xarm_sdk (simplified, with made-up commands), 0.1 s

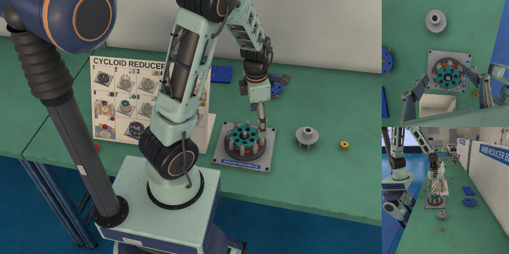R 365 -168 133, 2 -7 -100, -94 -35 1, 101. Base. Camera -479 -244 1024, 64 23 -74, 25 -96 -8
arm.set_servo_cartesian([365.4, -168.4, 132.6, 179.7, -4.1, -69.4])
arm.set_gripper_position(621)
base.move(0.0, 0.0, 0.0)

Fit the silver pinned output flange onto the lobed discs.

arm.set_servo_cartesian([381.5, -218.8, 127.9, 179.6, -9.6, -71.2])
arm.set_gripper_position(427)
base.move(0.0, 0.1, 0.0)
